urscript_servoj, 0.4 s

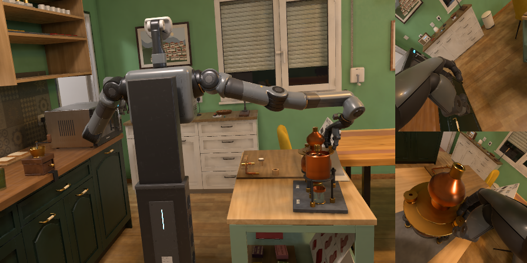R joints -19 68 40 39 99 -93 -87, 180 -756 1005, -4 13 -99, 92 39 1, 27, tips 16 25 124, 26 69 125, 6 68 125, -13 40 64. L joints 10 38 10 126 39 -97 13, 522 351 1167, 0 0 -100, -100 9 0, 17, tips 17 -23 108, 26 -69 109, 6 -44 75, -13 -40 67. Torso joints 810. Base. Camera -1575 -387 1464, 97 14 -20, 13 -99 -8
servoj([-0.3260, 1.1847, 0.7018, 0.6808, 1.7283, -1.6312, -1.5134]) # right
rq_move(185) # right
set_thumb([0.016, 0.025, 0.124]) # right
set_index([0.026, 0.069, 0.125]) # right
set_middle([0.006, 0.068, 0.125]) # right
set_ring([-0.013, 0.040, 0.064]) # right
servoj([0.1789, 0.6549, 0.1716, 2.1990, 0.6875, -1.6924, 0.2305]) # left
rq_move(210) # left
set_thumb([0.017, -0.023, 0.108]) # left
set_index([0.026, -0.069, 0.109]) # left
set_middle([0.006, -0.044, 0.075]) # left
set_ring([-0.013, -0.040, 0.067]) # left
set_torso([0.810])
set_base([0.000, 0.000, 0.0000])

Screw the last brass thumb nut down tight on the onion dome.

servoj([-0.3270, 1.1841, 0.7011, 0.6833, 1.7269, -1.6289, -1.5076]) # right
rq_move(193) # right
set_thumb([0.016, 0.028, 0.124]) # right
set_index([0.026, 0.066, 0.125]) # right
set_middle([0.006, 0.065, 0.125]) # right
set_ring([-0.013, 0.040, 0.066]) # right
set_ring([-0.013, -0.040, 0.066]) # left
set_base([0.000, 0.000, -0.0001])
